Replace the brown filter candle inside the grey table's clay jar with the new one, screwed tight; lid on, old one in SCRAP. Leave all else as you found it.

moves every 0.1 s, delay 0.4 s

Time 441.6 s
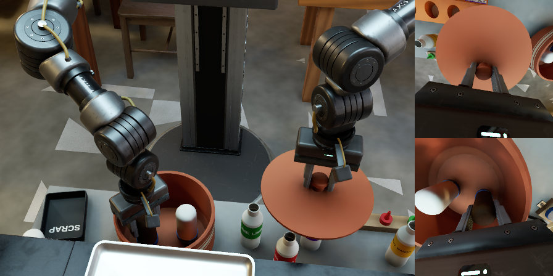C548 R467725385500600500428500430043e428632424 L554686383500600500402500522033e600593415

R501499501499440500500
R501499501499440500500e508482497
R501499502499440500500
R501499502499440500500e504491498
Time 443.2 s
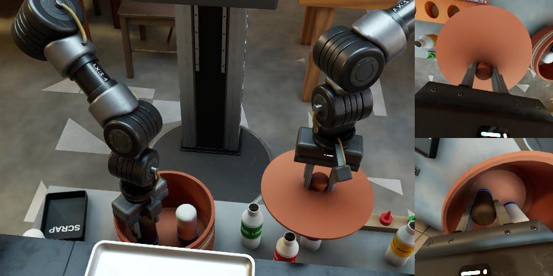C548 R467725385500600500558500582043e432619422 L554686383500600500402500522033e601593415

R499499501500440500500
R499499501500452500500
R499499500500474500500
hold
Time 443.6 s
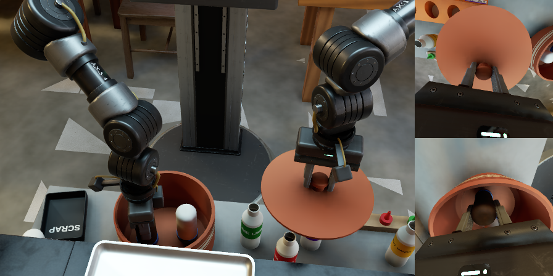C548 R467725385500600500479500598043e432619422 L554686383500600500402500522033e600593415

hold
hold
R499499500500501500510
R499499500500501500509
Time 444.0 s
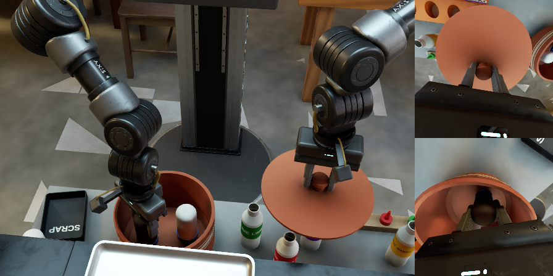C548 R467725385500600500431500573043e433617422 L554686383500600500402500522033e600593415

hold
R500499501500500500500
R501499501500512500500
R501500501500534500500
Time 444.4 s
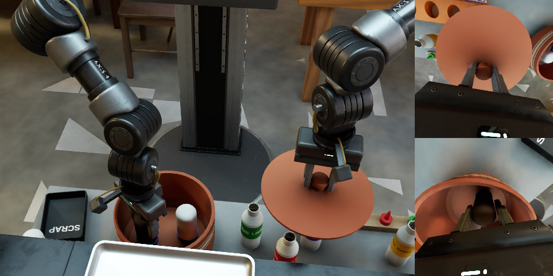C548 R467725385500600500432500573053e433617422 L554686383500600500402500522033e600593415

R500500501500552500500
R499500501500559500500
R499499500499560500500
R500500501500560500500
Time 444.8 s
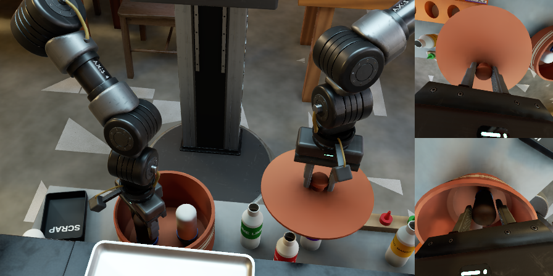C548 R467725385500600500440500580052e433617422 L554686383500600500402500522033e600593415

R500500501500559500500
R499500501500560500500
R499499501500560500500
R500499500499560500500
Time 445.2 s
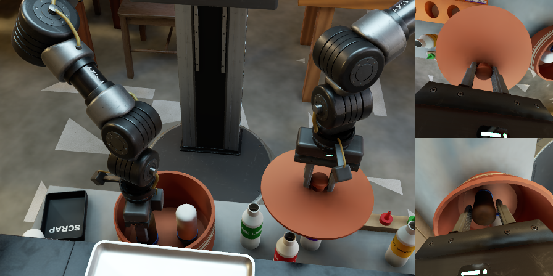C548 R467725385500600500516500599052e430623422 L554686383500600500402500522033e600593415

R500500501499560500500
R500500501500560500500
R499499501500560500500e499508502
R500499501500560500500e500504501
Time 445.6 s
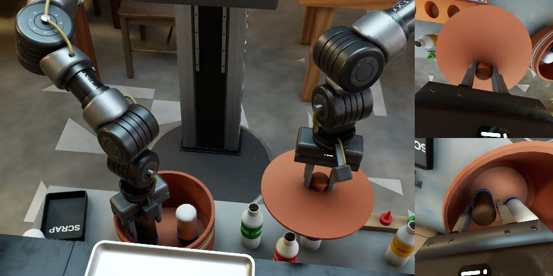C548 R467725385500600500584500554052e428629424 L554686383500600500402500522033e600593415

R500499500500561500500e500500501
R500500501500561500500e501499500
R500499501500560500500
R500499501500559500500e500500500
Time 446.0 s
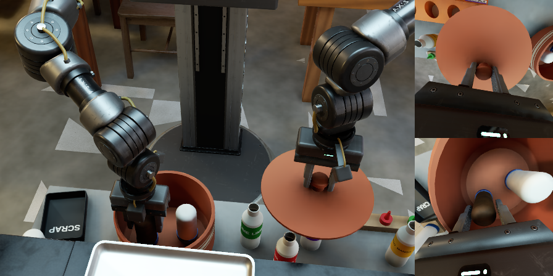C548 R467725385500600500597500475052e428634425 L554686383500600500402500522033e600593415

R499499500500560500500e500499500
R500500501499559500500e499499500
R499500501499560500500e499500500
R499499501500561500500e500499500
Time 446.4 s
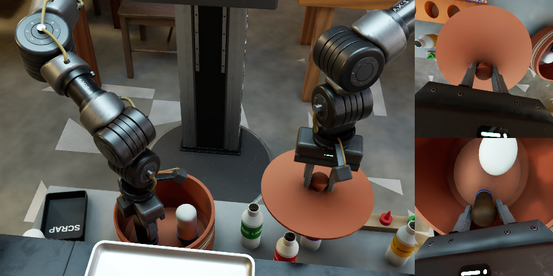C548 R467725385500600500545500411052e428634425 L554686383500600500402500522033e600593415

R500499500500561499500e500500500
R500499501500560499500e500500499
R500499501500559500500e500499500
R500499501500560500500e501500500
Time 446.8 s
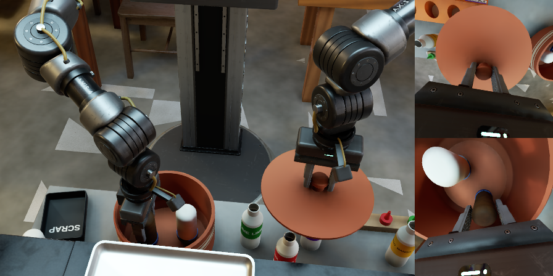C548 R467725385500600499465499406052e427634425 L554686383500600500402500522033e600593415

R500500501500560500500
R499500500500560500500
R499500501500548499500
R500499501500525500500
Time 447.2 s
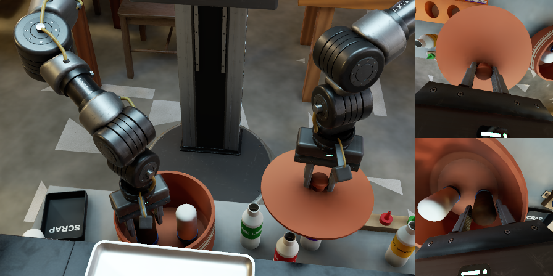C548 R467725385500600500407500463052e427634425 L554686383500600500402500522033e600593415

hold
hold
R499499500499500500460
R499499500499500500460
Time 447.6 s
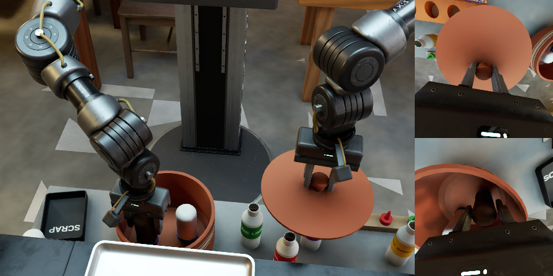C548 R467725385500600500406500534052e427637426 L554686383500600500402500522033e600593415

R499500501500500500460
R500500501500500499460
R500500501500500499490
R500500501500500500490
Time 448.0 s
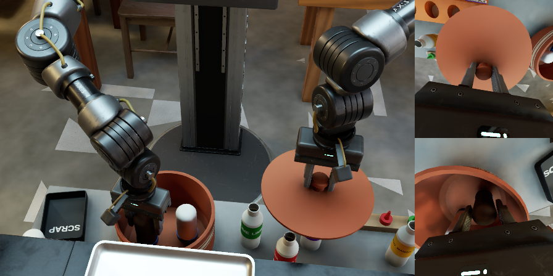C548 R467725385500600500407500536048e428638426 L554686383500600500402500522033e600593415

R500500501500487500490
R500500501500465500500e500491497
R500500501500447500500
R500500501500441500500
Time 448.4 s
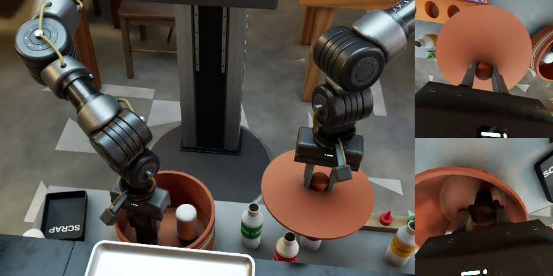C548 R467725385500600499407500536043e427638426 L554686383500600500402500522033e600593415

R500500501500440500500
R500500501500439500500
R500500501500440501500e506485496
R500500501500440501500
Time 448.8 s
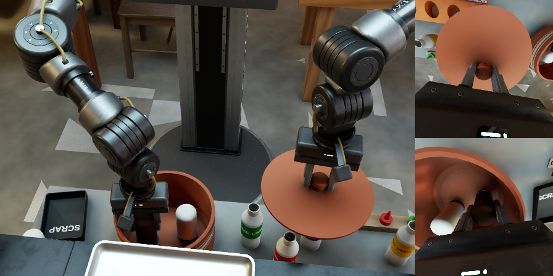C548 R467725385500600499401500486043e427635425 L554686383500600500402500522033e600593415

R500500501500441501500
R500500501500440501500
R500500501500440501500
R500500501500440501500e509483498
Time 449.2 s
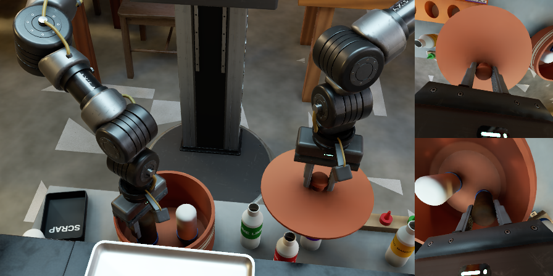C548 R467725385500600499444500417043e428630424 L554686383500600500402500522033e600593415

R500500501499441501500
R500500501499440501500
R500500501499440501500e505493499
R500500500499441501500e503499500
